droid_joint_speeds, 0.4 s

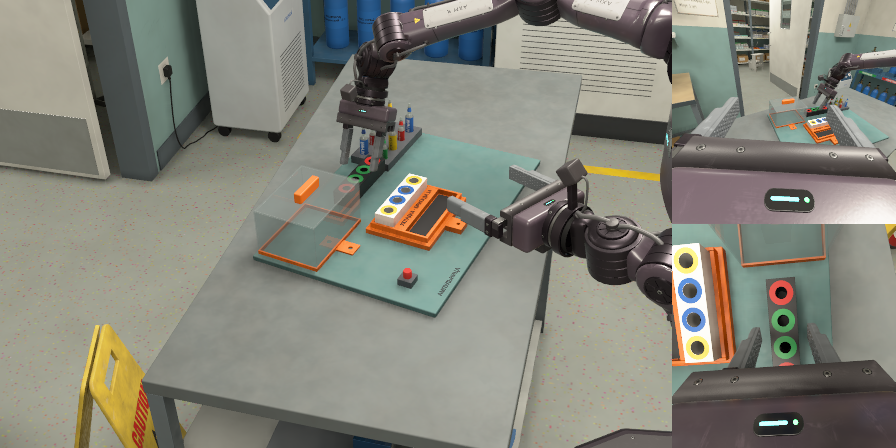R joints 98 33 -129 46 -46 47 -130, 672 -315 74, 15 39 -91, 93 -36 0, 57. L joints -8 37 50 143 -67 12 -103, 424 220 375, 73 -68 -7, -69 -73 -3, 110. Torso joints 740. Base. Camera 454 1279 1087, 14 -80 -59, -99 -13 -5

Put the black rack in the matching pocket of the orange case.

[-0.13, -0.02, 0.03, -0.06, 0.09, -0.04, 0.03, 0.48, 0.00, 0.00, 0.00, 0.00, 0.00, 0.00, 0.00, 0.00, 0.000, 0.000, 0.000, 0.000]
